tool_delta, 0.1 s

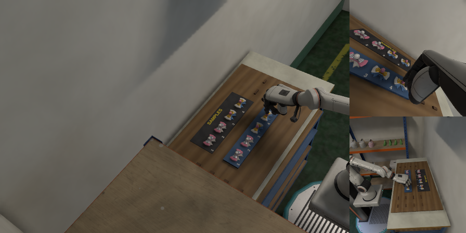R 279 1426 1097, -20 96 18, -72 -27 64, 0, tips 30 63 114, 25 66 176, 9 62 106, -14 57 94, -31 55 85. Base. Camera 2332, -9 79 61, 99 12 0

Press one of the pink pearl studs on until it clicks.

R500495510501500500500t500500501i499502501m500500500r500500500l500500500
